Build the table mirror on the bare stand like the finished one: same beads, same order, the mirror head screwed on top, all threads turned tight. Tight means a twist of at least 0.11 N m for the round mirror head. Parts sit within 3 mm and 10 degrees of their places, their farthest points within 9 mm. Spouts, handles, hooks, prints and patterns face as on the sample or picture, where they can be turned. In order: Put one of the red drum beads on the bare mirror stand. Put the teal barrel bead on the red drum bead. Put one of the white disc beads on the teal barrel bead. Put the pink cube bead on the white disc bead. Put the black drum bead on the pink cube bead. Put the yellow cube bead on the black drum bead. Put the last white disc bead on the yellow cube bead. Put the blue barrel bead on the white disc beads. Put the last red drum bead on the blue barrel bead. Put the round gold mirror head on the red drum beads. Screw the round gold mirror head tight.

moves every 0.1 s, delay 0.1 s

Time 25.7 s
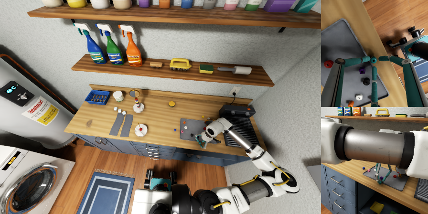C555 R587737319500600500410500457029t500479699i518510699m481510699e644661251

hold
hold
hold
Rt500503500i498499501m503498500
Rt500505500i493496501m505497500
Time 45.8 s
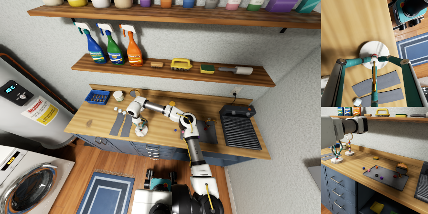C555 R456725348500600500418500442021t500482699i515508698m486508699e542651322

hold
Rt500515495m517486492
hold
hold
Rt500508498i492494497m509493497
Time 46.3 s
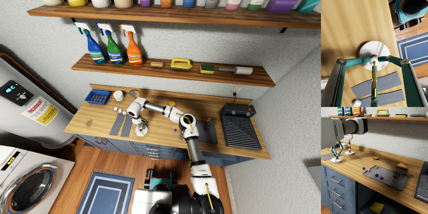C555 R456726348500600500418500442021t500482699i515508698m486508699e542651323

Rt500500501i500500501m501500500
Rt500499500i501500500m499501500
Rt500498500i501500500m499501500
Rt500498499i502500499m499500499
Rt500497500i502501500m498501500
Rt500496500i504503500m494503500
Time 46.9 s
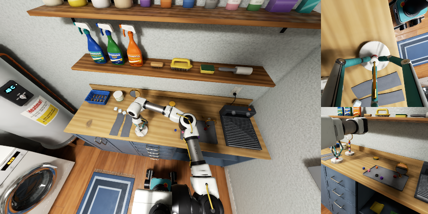C555 R456726348500600500418500442027t500479699i517509699m484510699e542651323

hold
Rt500497500
Ri502501500
R499494499
R499487499
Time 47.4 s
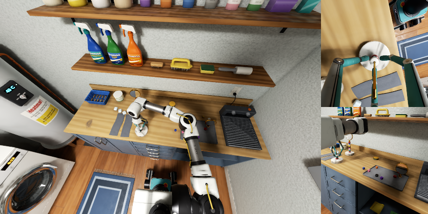C555 R456726348500600500418500442037t500475699i521512699m478513699e542651323

R499474499500501500500
R499461499500503500500i500500501
R499449499500506500500
R501440499500509500500
R512445503500510500500
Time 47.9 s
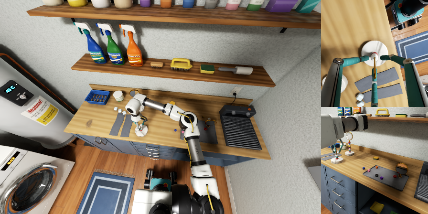C555 R456715348500600500417500445038t500475699i522513700m478513699e542645322

R531460510500511500500
R549482517500511499500
R559500521500511500500
R562511521500511500500
R563518520500511500500
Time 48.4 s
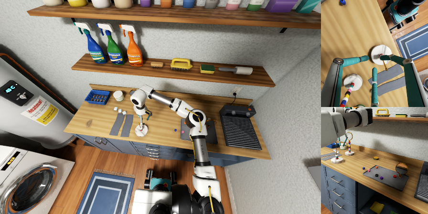C555 R473701354500600500408500460038t500475699i522513700m478513699e558638321

R563520517500511499500
R563522513500511499500
R563521508500511499500
R563522502500511500500
R563522496499511500500
